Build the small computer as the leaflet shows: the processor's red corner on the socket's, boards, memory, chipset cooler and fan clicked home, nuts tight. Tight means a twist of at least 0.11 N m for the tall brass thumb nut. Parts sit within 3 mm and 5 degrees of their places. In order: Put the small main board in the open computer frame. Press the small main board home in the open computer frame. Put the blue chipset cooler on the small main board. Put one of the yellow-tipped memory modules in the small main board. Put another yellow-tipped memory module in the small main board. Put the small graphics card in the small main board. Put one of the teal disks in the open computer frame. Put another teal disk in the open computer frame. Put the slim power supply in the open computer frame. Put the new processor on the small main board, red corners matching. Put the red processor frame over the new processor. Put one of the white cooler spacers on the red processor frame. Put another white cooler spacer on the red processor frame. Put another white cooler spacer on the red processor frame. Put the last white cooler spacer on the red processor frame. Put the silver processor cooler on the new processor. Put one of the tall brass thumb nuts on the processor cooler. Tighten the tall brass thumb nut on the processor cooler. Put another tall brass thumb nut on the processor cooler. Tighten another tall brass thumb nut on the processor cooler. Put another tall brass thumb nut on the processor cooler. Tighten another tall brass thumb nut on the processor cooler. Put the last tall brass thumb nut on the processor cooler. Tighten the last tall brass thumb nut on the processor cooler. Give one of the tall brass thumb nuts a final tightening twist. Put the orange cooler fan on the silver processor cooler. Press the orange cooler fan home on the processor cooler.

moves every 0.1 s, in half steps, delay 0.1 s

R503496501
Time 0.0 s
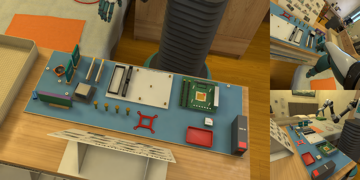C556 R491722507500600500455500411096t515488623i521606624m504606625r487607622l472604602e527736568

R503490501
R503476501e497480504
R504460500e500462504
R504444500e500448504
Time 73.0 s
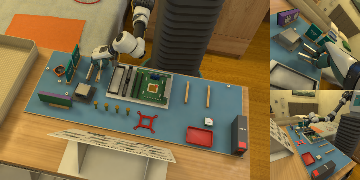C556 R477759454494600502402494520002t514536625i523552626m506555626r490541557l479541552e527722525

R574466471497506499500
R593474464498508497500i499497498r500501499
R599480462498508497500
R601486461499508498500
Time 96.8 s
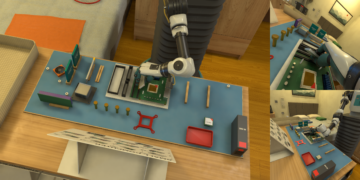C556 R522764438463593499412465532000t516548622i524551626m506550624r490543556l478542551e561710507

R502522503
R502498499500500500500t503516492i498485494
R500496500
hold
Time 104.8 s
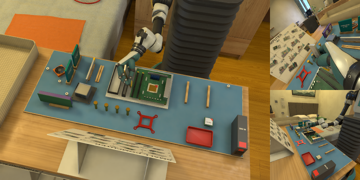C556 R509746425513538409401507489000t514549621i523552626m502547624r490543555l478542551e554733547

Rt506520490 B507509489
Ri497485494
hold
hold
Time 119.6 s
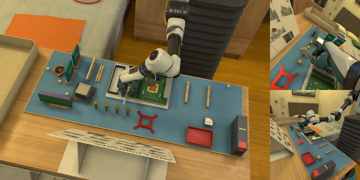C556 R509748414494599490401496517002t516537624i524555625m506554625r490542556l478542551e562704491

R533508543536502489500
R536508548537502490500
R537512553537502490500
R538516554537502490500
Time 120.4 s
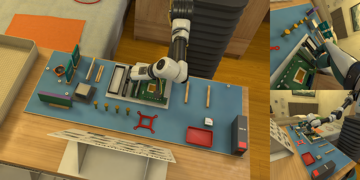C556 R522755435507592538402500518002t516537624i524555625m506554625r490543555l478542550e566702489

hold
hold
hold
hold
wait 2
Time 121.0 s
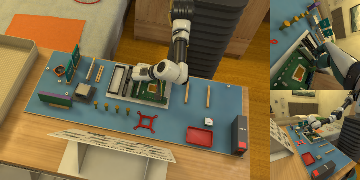C556 R523757436507591540402500518002t516537624i524555625m506554625r490543555l478542550e566702489

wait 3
R503496503
hold
Rt500513496
hold
hold
R503496503500498500500
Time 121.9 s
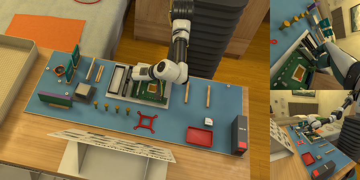C556 R523757436507591540402500518002t515537624i524555625m506554625r490543555l478542550e566702489

R503496503501496499500
R503496503501496499500
R504496502
R504498502
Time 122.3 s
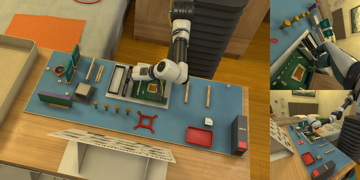C556 R523757436507591541401501516002t515537624i524555625m506554625r490543555l478542550e566703490

R503500503
R501502501
R501502501
R501502501
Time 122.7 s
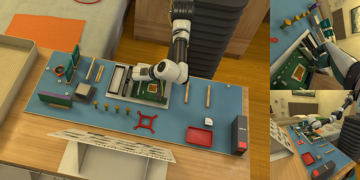C556 R523758436507591541401501516002t515537624i524555625m506554625r490543555l478542550e566702489

R501502501
R501502501
R503502500
R503496500
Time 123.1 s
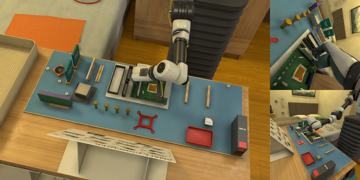C556 R523759436507591541401501516002t515537624i524554625m506554625r490543555l478542550e566702489

hold
hold
hold
hold
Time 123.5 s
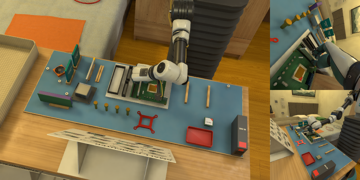C556 R523758436507591541401501516002t515537624i524554625m506553625r490543555l478542550e566702489

hold
Rt502517494i498494498m500491495r500500501l501500501
Rt503525490i497489496m499487492
Rt504528488i497488495m499486491
Rm500485491r500501500
hold
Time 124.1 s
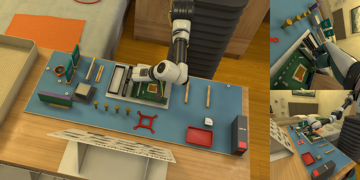C556 R523758436507591541401501516001t515537624i523554625m505553624r490543556l478542551e566702489

hold
hold
R503498500m499487493r500500499
R503502500
R503504500
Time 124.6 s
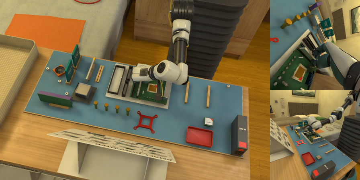C556 R523759436507591541401501516001t516537625i523554625m508553624r490543556l478542551e566702489

R503506500
R503508500
R503510500
R501512499
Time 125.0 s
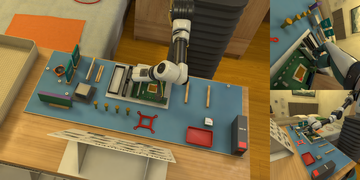C556 R523759436507591541401500516001t515537625i523554625m508553624r490543556l478542551e566702489

hold
R503510500
hold
hold
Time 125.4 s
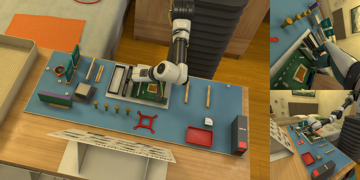C556 R523760436507591540401500516001t515537624i523553625m509552624r490543556l478542551e566701489

hold
R503510500
R503512500
R503514500
R503516500t505529487i498490496
hold
Rt504529487i498487495m497489495
hold
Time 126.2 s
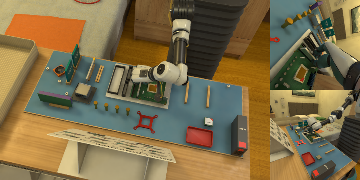C556 R523760436507591540401500516001t515537624i524554625m508553624r490543556l478542551e565701488

hold
R503504503
R500498503
R500498503
hold
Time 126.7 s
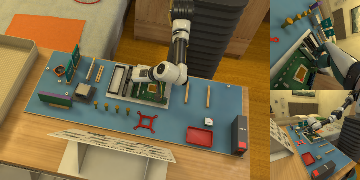C556 R523760436507591541401501516001t515537624i525554625m508553624r490543556l478542551e565702489

hold
R503498503t502522491i496490495m497491495
Rt501508498i499497499m499497499
Rt500499500i500501500m501501500
R503494503t500497500i501503500m501503500
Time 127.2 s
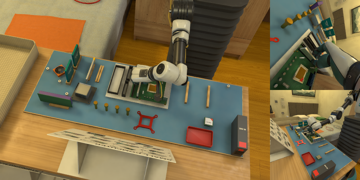C556 R523760436507591541401501516003t515536625i525555626m508554625r490543556l478542551e566702489

R503482503t500495500i501505500m501505500
R503468503i500506500m500506500r500498504l500499502
R501462501t500499500i499504500m498504500r500499503l501498505
R503468500i499501500r500498507l500499504
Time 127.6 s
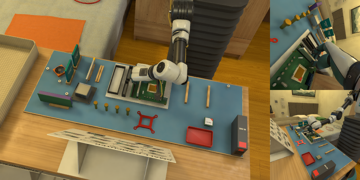C556 R523756436507591540401501516013t515532625i525560625m509560625r490542558l478541552e566703490

R503476500i499500500l500499502
R501484501t500501500r500500504l500500502
Rr500500502
Rm500500501r500500502l500500502
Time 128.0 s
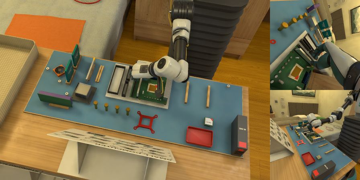C556 R523753436507591541401501516013t515533625i524561625m507560625r490541564l478540556e566703490

R503496503l500500502
hold
Rr500500501
hold
R503496500l501499501
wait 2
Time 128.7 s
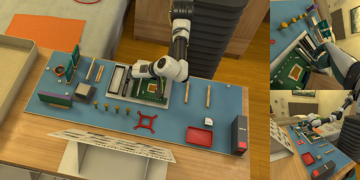C556 R523753436507591541401501516013t515533625i524561625m507560626r490540566l479539559e566703490

R472498514494500503500t500495500i500505500m500505500
R441500527487502504500
R416504538483502505500
R407504541481502503500
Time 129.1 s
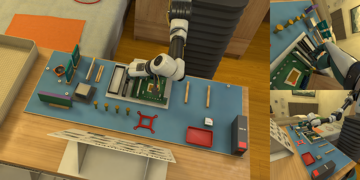C556 R515753439506593535401500517021t515529625i524565625m507565626r490540566l479539560e561709495

R403504542479504503500
R403502542477504505500
R403504542478504506500
R403504542480502505500
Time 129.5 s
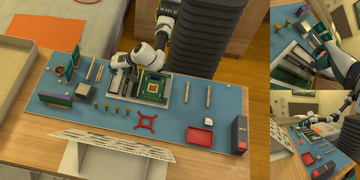C556 R494755446504598521402500519022t515528625i524566625m507565626r490540566l479539560e549716506

R403504542480502505500
R405502541478504506500
R416502536481504506500
R429502532486502505500
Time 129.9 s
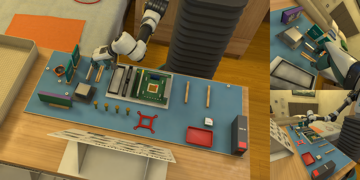C556 R474757454502600507402500521022t515528625i524566625m507565626r490540566l479539560e536717517

R457500521490500504500
R475496512
R494496505
R500498503499502501500
